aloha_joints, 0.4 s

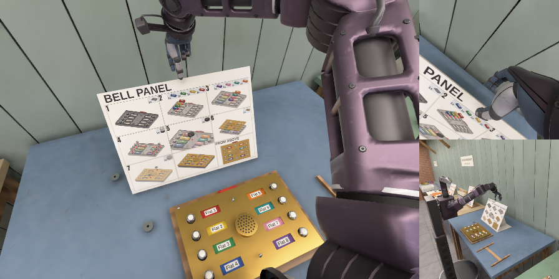R joints 121 28 -120 79 97 -63 50, 606 -125 283, -14 0 -99, 99 -4 -14, 45, tips 12 11 105, 20 68 105, 5 68 105, -8 34 56, -18 32 50. Torso joints 695. Base. Camera 125 -30 563, 61 -24 -76, -36 -93 0
[2.114, 0.495, -2.087, 1.376, 1.692, -1.106, 0.877, 0.56, 0.012, 0.011, 0.105, 0.020, 0.068, 0.105, 0.005, 0.068, 0.105, -0.008, 0.034, 0.056, -0.018, 0.032, 0.050, 0.695, 0.000, 0.000, 0.000]

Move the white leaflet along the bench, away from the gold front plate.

[2.103, 0.543, -2.123, 1.527, 1.604, -1.055, 1.011, 0.42, 0.012, 0.017, 0.105, 0.020, 0.063, 0.105, 0.005, 0.063, 0.105, -0.008, 0.033, 0.056, -0.017, 0.033, 0.049, 0.695, 0.000, 0.000, 0.000]
